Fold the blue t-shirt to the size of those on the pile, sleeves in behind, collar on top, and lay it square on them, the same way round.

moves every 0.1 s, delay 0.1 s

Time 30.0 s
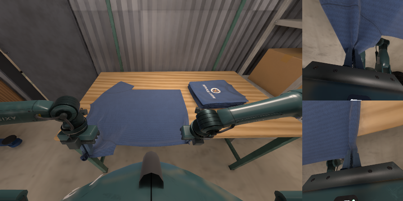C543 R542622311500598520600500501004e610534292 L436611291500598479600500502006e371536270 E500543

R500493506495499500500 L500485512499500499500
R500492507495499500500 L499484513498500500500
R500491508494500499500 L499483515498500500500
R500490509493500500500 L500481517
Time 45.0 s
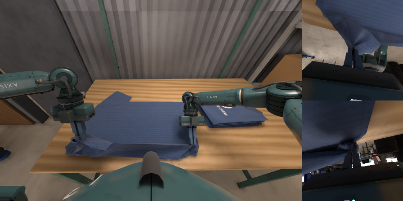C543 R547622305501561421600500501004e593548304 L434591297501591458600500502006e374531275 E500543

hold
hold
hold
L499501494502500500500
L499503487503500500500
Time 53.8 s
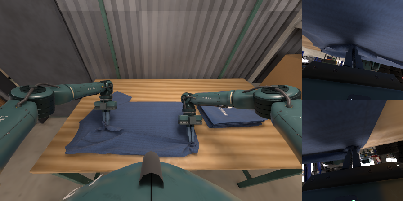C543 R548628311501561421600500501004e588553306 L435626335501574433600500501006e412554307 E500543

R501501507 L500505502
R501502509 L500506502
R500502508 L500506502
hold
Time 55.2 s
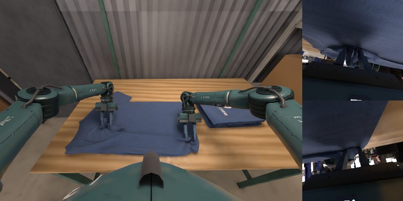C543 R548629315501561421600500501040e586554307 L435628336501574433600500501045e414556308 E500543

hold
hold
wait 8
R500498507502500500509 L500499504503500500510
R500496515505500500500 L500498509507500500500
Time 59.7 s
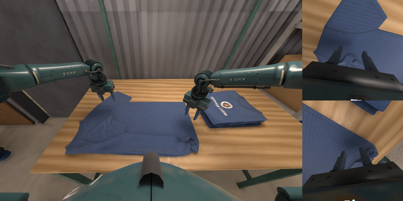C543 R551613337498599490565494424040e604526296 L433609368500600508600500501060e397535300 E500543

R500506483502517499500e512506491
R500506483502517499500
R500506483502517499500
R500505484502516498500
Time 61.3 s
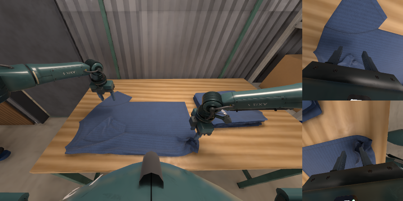C543 R552619317500600500501500400040e613531288 L433608368500600508600500501060e397535300 E500543

R500501500500499500485
R500504499
R499509498
R499514498
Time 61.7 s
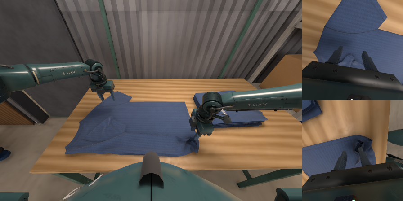C543 R551621317500600500502500400027e612532289 L433608368500600508600500501060e397535300 E500543

R499517499e499512503
R500517500e501517501
R501517501
R501515501
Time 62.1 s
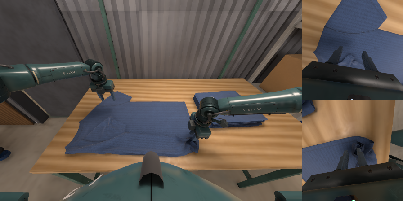C543 R551627317500600500502500400025e612538290 L433608368500600508600500501060e397535300 E500543

R500512501
R500507500
hold
hold
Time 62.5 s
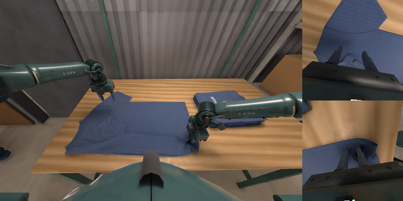C543 R551632317500600500502500400025e612539290 L433609368500600508600500501060e397535300 E500543

hold
hold
R500500500500500500474
hold
hold
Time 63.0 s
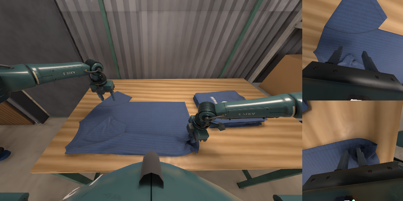C543 R551632317500600500502500400016e612539290 L433609368500600508600500501060e397535300 E500543

hold
hold
hold
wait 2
R501499501497500500500
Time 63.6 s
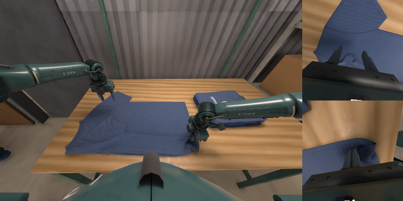C543 R551632317500600500502500400002e612539290 L433609368500600508600500501060e397535300 E500543

R503498502494500500500
R504497503491500500500
R505497503489500500500
R506497503487500500500
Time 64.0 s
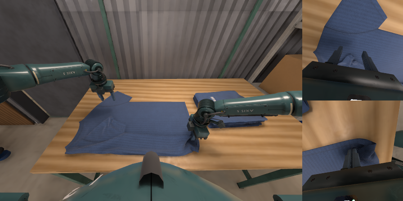C543 R552631318500600491502491400002e610539292 L433609368500600508600500501060e397535300 E500543

R506497503486500500500
R506498503485500500500
R506499503484500499500
R506500503484500499500
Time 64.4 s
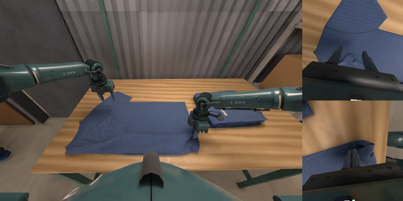C543 R555630319500596471502471404002e607541295 L433608368500600508600500501060e397535300 E500543

R505499503485500500500
R505500502486500500500
R505500502487500500500
R504501502489500500500
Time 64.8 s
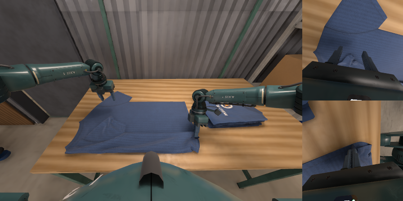C543 R557630320501587451501451413002e601545299 L433608368500600508600500501060e397535300 E500543

R503501502492500500500
R502501500496500499500
hold
R500500500
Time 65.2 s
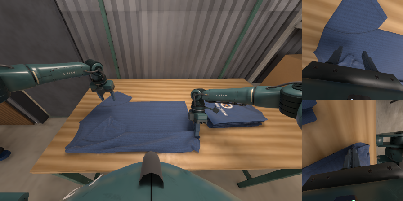C543 R558630320501582443501443418002e599546301 L433609368500600508600500501060e397535300 E500543

hold
hold
R500498501499500501520
R500497502
R500498501500500500500
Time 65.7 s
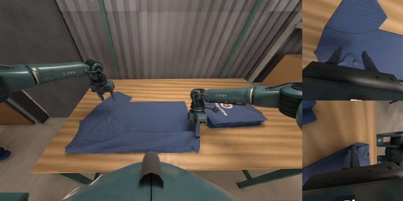C543 R558629321501582442501442418010e598546301 L433609368500600508600500501060e397535300 E500543

R500499500
hold
hold
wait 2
R501497505502500500518
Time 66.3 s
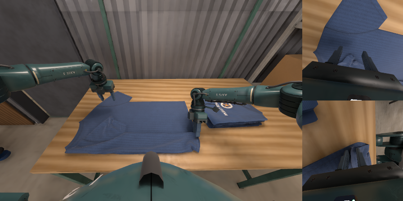C543 R558629321501582443501443418022e598546301 L433609368500600508600500501060e397535300 E500543

R501493511505500500500
R501490516507500500500e501490500
R501490518508500500500e501489500
R502489521510500500500e503487499
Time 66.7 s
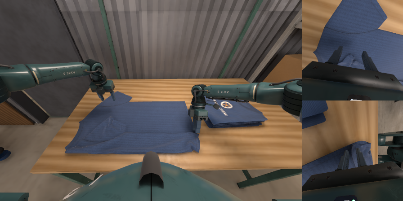C543 R559625327501587450501450413030e599542301 L433608368500600508600500501060e397535300 E500543

R502488523512500500500
R501488525513500500500
R500489525514500500500
R499489526514500501500
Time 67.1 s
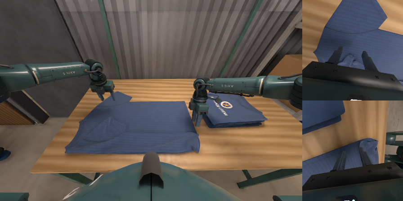C543 R559621337501594467501467406040e600538300 L433608368500600508600500501060e397535300 E500543

R499489526514500500500
R499491525513500500500
R498492524513500500500
R498493522512500500500
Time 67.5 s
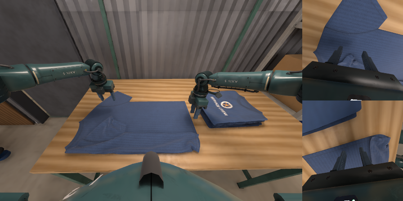C543 R559617347500599485502485401040e601535299 L433608368500600508600500501060e397535300 E500543

R498493519511500500500
R498495516509500500500
R499497513507500500500
R499499507504500500500
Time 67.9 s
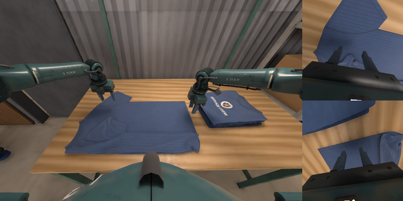C543 R558615354500600498502498400040e601534299 L433608368500600508600500501060e397535300 E500543

hold
R500500500
hold
B501500500
B510500500
B524500500
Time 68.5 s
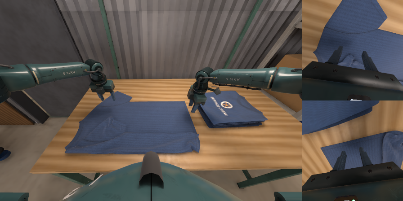C543 R558614355500600500502500400040e601534300 L433608368500600508600500501060e397535301 E500543

B536500500
B537500500
B527500500
hold
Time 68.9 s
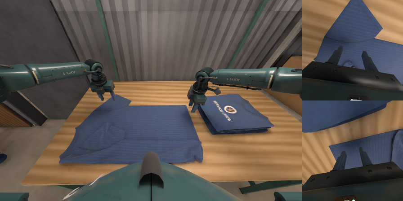C543 R558615355500600500502500400040e601534299 L433609368500600508600500501060e397535300 E500543

hold
hold
hold
hold
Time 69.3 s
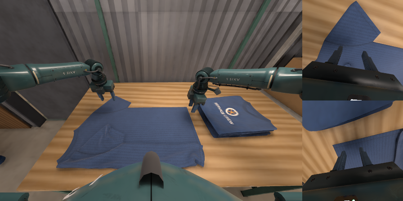C542 R558614355500600500502500400040e601534299 L433608368500600508600500501060e397535300 E500543

hold
hold
R500503503 L500504506502500500490
R499506507 L500508512503500500500
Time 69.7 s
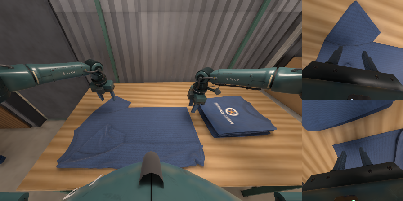C543 R558615355500600500502500400040e601534299 L433608368500600508600500501058e397535300 E500543

R499509510 L499512518505500500500
R499510511 L499514521506500500500
R499511512 L499517524507500500500
R498512514 L500518527508500500500
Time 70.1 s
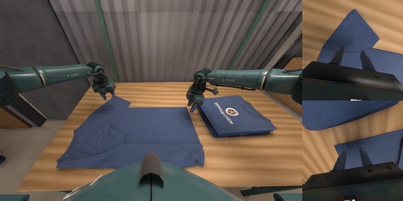C543 R557618359500600500502500400040e598537302 L433614376500599516600499501050e401539303 E500543

R499513515 L498518528508500501500
R498512515 L499518527508500501500
R499511514 L499517525508500500500
R499511513 L499515523507500500500
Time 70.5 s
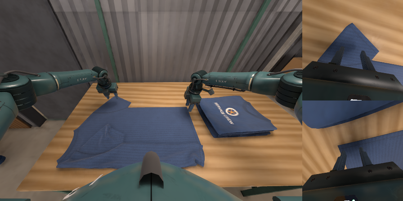C543 R557623365500600500502500400040e592541305 L432621387500596526600500501050e407546306 E500543

R499509510 L498512519506499500500
R499507508 L500510515505500500500
L500506509503500500500
hold
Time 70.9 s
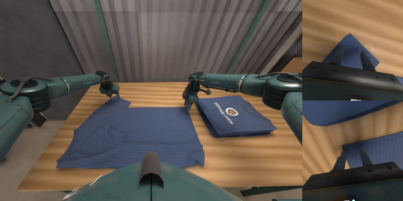C543 R556627369500600500502500400040e589544307 L432626394500594534600500501050e412550308 E500543

R500500500
hold
R500501500
R500503500 L500502500
R500505500 L500505500
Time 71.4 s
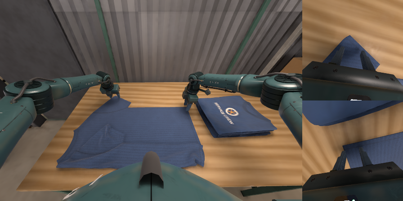C543 R556627369500600500502500400040e589544307 L432626395500594534600500501050e412550308 E500543

R500508500 L500508500
R500510500 L500509500
R500510500 L500509500
R500509500 L500509500
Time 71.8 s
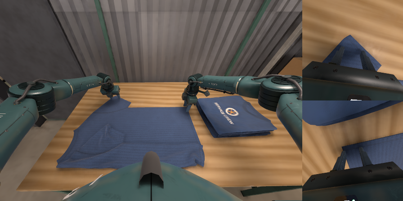C543 R556631369500600500502500400040e588546307 L432629395500594534600500501050e413552308 E500543

R500509500 L500508500
R500507500 L500507500
R500504500
hold
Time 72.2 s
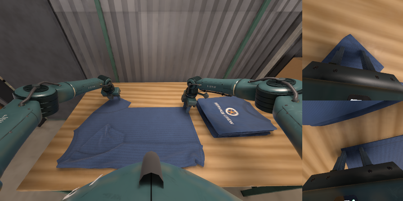C543 R556634369500600500502500400040e587548307 L432632395500594534600500501050e414554308 E500543

hold
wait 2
R500501498500500501490 L500501500500500500490
R500501496500500501490 L500502500500500500490
R500502495500500500490 L500502500500500500490
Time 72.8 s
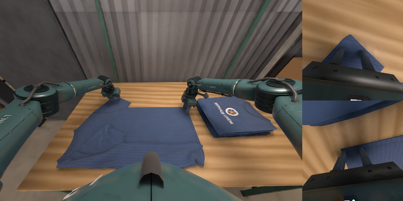C543 R556634369500600500502500400034e588548307 L432632395500594534600500501040e414554308 E500543

R500502495500500500490 L500502500500500500490
L500502500500500500490
R501502499
hold
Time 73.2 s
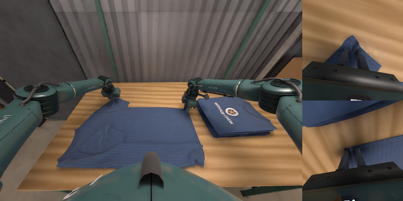C543 R556634367500600500502500400020e589547307 L432632395500594535600500501024e414554308 E500543

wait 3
R501502498500500500490 L500502500500500500490
R501502496500500499490 L500502500500500500490
R500502495500500499491 L499502500500500500490
R500502495500500500495 L499502501499500500493
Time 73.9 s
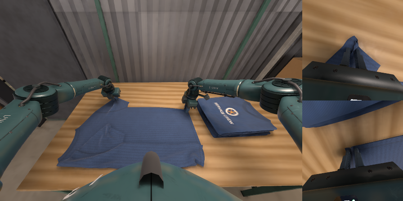C543 R556634366500600500502500400008e590547306 L432632395500594535600500501014e414554308 E500543

L499502501499500500494
L500502500
L500502500
hold
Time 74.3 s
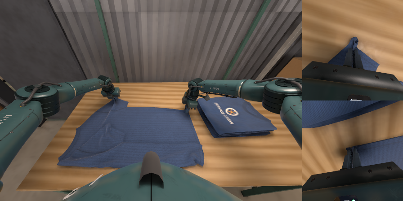C543 R556634365500600500502500400005e591547306 L432632395500594534600500501005e414554308 E500543

hold
hold
R500500499 L500496499
R500497499 L500489498
R501494499 L499482497
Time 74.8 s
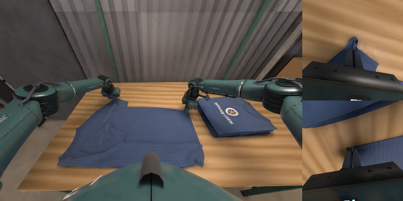C543 R556633365500600500502500400005e591546305 L432630394500594534600500501005e413553308 E500543

R501492499 L499479496
R500492498 L500477495
R500492498 L500477493
R500491498 L500475491
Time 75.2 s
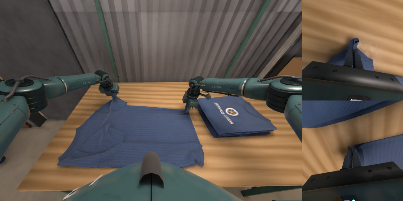C543 R556630364500600500502500400005e592544305 L432621392500594534600500501005e408546306 E500543

R500491497 L500474489501500500500
R500491496501500500500 L500473487502500500500
R500491495503500500500 L500473484502500500500e481479489
R500492494504500500500 L500473480503500500500e479477486
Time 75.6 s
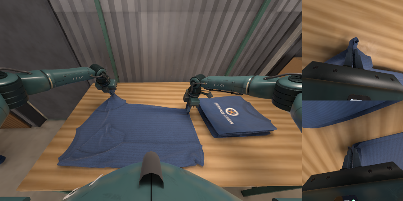C543 R556626363500600502502502400005e595542303 L432610387500593536600500501005e400539302 E500543

R500492493504500500500 L501473477503500500500
R501493493504500500500 L501476474503500500500
R500494491505500500500 L500478473503500500500
R501495491507501500500e512489491 L500483471504500500500
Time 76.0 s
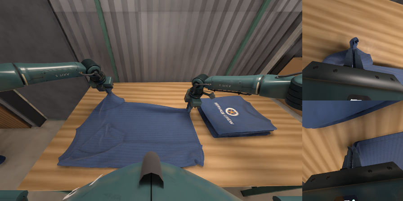C543 R556623359500600508502508400005e600539300 L432600376500591541600500501005e390531294 E500543

R500496491508501500500e513491490 L500485470504500500500
R501497490509500500500e514494489 L500488468504500500500
R500497490510500500500e513493489 L501489468505500500500
R500498490509500500500e511496490 L501494467504500500500
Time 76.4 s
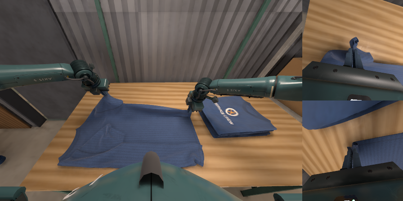C543 R557622355500598521501521402005e605536296 L433595363499588547600500501005e382529285 E500543

R500498491509500500500 L500495469504500500500
R501500491509500500500 L500498471504500500500
R500501492509500500500 L501501473505500500500
R500502493508500500500 L500504475504500500500
